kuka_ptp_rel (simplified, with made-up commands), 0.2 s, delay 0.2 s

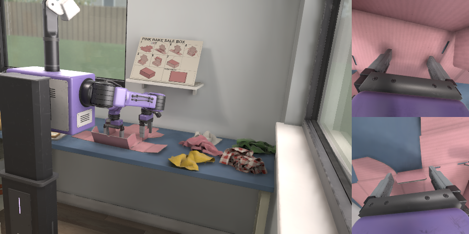R joints 77 33 91 68 -69 -97 -23, 602 -206 46, 0 -1 -100, -100 2 0, 94. L joints 76 6 82 73 -73 -93 96, 492 -47 15, 1 0 -100, 2 100 0, 94. Torso joints 756. Base. Camera -1034 -937 629, 92 31 -25, 33 -94 7

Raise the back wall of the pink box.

R: PTP_REL {A1 0.91, A2 2.18, A3 -0.47, A4 4.02, A5 0.73, A6 -0.70, A7 2.12}
